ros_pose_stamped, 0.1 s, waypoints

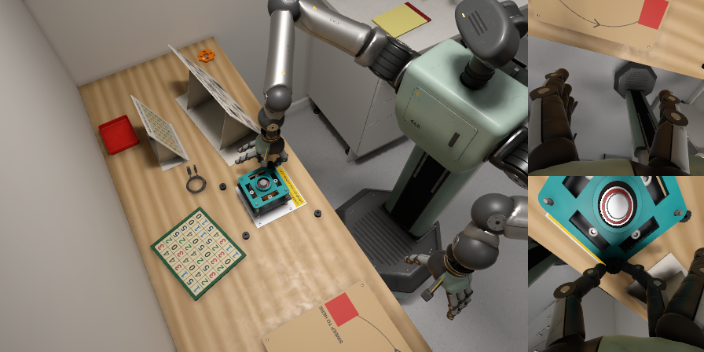R 475 -318 122, 4 -3 -100, 69 -72 5, 20, tips 0 -23 145, 23 103 128, 0 14 148, -23 103 128. L 439 281 278, 0 0 -100, 0 -100 0, 126, tips 0 76 145, 23 -74 147, 0 -74 147, -23 -74 147. Base. Camera 888 263 1222, -29 -43 -86, -80 61 -4
right_pose: {position: {x: 0.4748, y: -0.3184, z: 0.1218}, orientation: {x: 0.927, y: 0.375, z: 0.010, w: 0.022}}
right_gripper: {position: 0.0201}
right_thumb: {thumb_x: 0.0000, thumb_y: -0.0234, thumb_z: 0.1450}
right_index: {index_x: 0.0230, index_y: 0.1031, index_z: 0.1285}
right_middle: {middle_x: 0.0000, middle_y: 0.0143, middle_z: 0.1481}
right_ring: {ring_x: -0.0230, ring_y: 0.1031, ring_z: 0.1285}
left_pose: {position: {x: 0.4393, y: 0.2809, z: 0.2780}, orientation: {x: 1.000, y: 0.000, z: 0.000, w: 0.001}}
left_gripper: {position: 0.1261}
left_thumb: {thumb_x: 0.0000, thumb_y: 0.0757, thumb_z: 0.1449}
left_index: {index_x: 0.0230, index_y: -0.0741, index_z: 0.1465}
left_middle: {middle_x: 0.0000, middle_y: -0.0741, middle_z: 0.1465}
left_ring: {ring_x: -0.0230, ring_y: -0.0741, ring_z: 0.1465}
base: {forward: 0.0000, left: 0.0000, turn_left: 0.000}

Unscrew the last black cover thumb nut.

right_pose: {position: {x: 0.4731, y: -0.3176, z: 0.1235}, orientation: {x: 0.998, y: 0.061, z: 0.002, w: 0.025}}
right_gripper: {position: 0.0223}
right_thumb: {thumb_x: 0.0000, thumb_y: -0.0256, thumb_z: 0.1441}
right_index: {index_x: 0.0230, index_y: 0.1034, index_z: 0.1283}
right_middle: {middle_x: 0.0000, middle_y: 0.0147, middle_z: 0.1482}
right_ring: {ring_x: -0.0230, ring_y: 0.1034, ring_z: 0.1283}
left_pose: {position: {x: 0.4392, y: 0.2816, z: 0.2772}, orientation: {x: 1.000, y: 0.000, z: -0.001, w: -0.001}}
base: {forward: 0.0000, left: 0.0001, turn_left: 0.000}
